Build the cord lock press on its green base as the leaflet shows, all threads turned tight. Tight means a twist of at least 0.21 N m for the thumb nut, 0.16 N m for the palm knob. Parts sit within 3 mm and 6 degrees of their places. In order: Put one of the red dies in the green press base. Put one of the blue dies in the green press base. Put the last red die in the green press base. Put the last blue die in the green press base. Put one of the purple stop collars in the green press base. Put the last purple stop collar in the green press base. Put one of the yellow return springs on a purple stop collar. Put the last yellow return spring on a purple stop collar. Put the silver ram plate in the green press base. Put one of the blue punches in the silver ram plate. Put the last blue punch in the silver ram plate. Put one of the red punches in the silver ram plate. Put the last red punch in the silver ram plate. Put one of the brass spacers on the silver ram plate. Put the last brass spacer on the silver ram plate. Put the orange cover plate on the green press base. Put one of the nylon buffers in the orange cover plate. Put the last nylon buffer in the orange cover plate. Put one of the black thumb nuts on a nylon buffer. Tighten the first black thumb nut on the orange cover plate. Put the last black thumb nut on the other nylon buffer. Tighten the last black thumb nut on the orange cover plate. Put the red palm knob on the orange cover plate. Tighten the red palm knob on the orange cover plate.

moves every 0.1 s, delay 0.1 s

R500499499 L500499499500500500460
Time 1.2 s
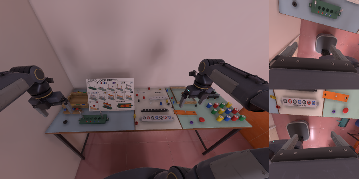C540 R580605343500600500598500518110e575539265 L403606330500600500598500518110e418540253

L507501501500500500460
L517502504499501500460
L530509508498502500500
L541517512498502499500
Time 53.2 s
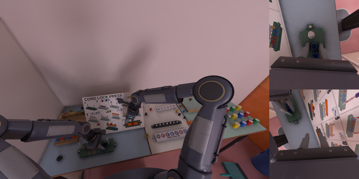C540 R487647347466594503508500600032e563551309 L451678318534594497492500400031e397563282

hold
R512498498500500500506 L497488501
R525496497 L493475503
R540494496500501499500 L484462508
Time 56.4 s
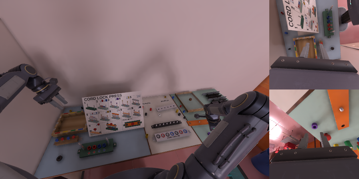C540 R643671338539591486534500594038e595560299 L398611347534594499497500400031e395558271

R502502499
hold
hold
hold
R498508501
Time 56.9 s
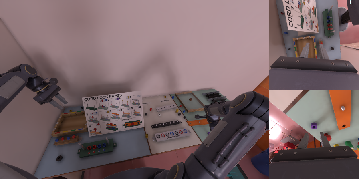C540 R644672338540591486534500594038e595561300 L398611347534594499497500400031e395558271

R497517501
R498522501
R499519500
R499514499
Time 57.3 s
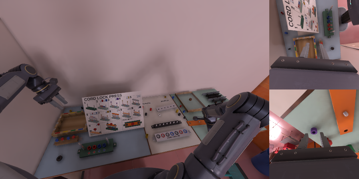C540 R644679338540591486534500594038e596565303 L398611347534594499497500400031e395558271

R499508499
R500504499
hold
hold
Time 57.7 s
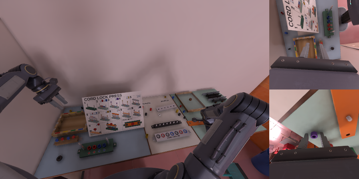C540 R643683339540591486534500594038e597567305 L398611347534594499497500400031e395558271

R500499499500500500462
hold
hold
hold
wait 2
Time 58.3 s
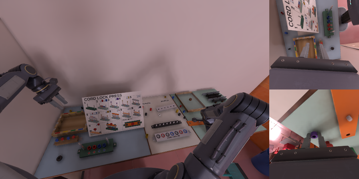C540 R644683338540591486534500594023e597567305 L398611347534594499497500400031e395558271

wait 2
R498487500
R494475501
R481466503e490479485
R467463506
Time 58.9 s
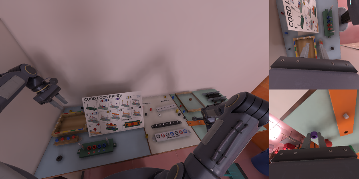C540 R643678339540591486534500594023e596564303 L398611347534594499497500400031e395558271

R456466505500498500500
R450471503500497500500
R446477498500497500500
R444483495500496501500
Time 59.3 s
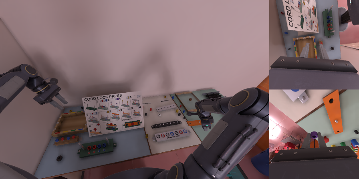C540 R626665341541591487531499595023e589555297 L398611347534594499497500400031e395558271

R443489493499495501500
R444492492499495500500
R442494492500495500500 L500499499
R443494491500496500500
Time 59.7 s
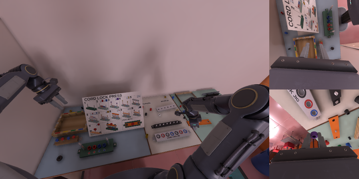C540 R603659339541591490525500597023e582548292 L398611347534594499497500400031e395558271

R442493491500495501500
R442493491500495501500
R443494491500495501500
R443494491499495500500
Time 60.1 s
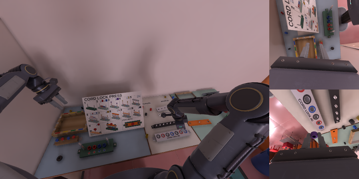C540 R579657336542591493518499598023e577546292 L398611347534594499497500400031e396558271

R443493491499495500500
R443494491500495500500e486504516
R442493491500495501500
R442494491500495501500
